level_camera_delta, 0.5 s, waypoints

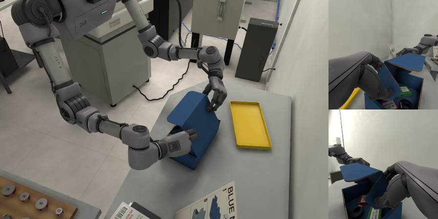R 84 741 593, 33 66 68, 90 -43 -2, 49, tips 15 15 124, 24 81 126, 5 78 125, -11 41 61, -27 39 56. L 183 742 755, -47 66 -58, -40 43 81, 56, tips 15 -11 124, 24 -82 126, 5 -82 125, -11 -40 66, -27 -37 60. Base. Camera 1695, 1 71 70, 100 -1 0

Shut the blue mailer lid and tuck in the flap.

R476520512500500500499t501500500i500498500m500500500r500500503l500499502 L478518517499500500495t500497501i500504500m500500500r500499500l500500500 B500500500
